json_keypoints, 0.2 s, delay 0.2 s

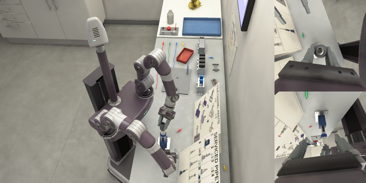R 418 -56 226, -48 58 -66, -77 -64 -1, 94. L 299 62 260, 1 -52 -85, -100 -3 0, 38. Base. Camera 866 -647 1707, -47 44 -76, 76 64 -10
{"right": {"points": [474.9, -125.2, 304.8, 461.3, -19.0, 226.2, 373.9, -92.2, 225.1]}, "left": {"points": [297.8, 124.7, 362.7, 270.6, 61.1, 260.5, 328.3, 62.7, 260.5]}, "base": [0.0, 0.0, 0.000]}

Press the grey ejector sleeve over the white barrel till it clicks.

{"right": {"points": [474.9, -125.2, 304.9, 461.3, -19.1, 226.2, 373.9, -92.3, 225.1]}, "left": {"points": [296.9, 125.5, 347.0, 274.6, 62.0, 244.7, 323.3, 63.4, 244.8]}, "base": [-0.2, 0.0, 0.000]}
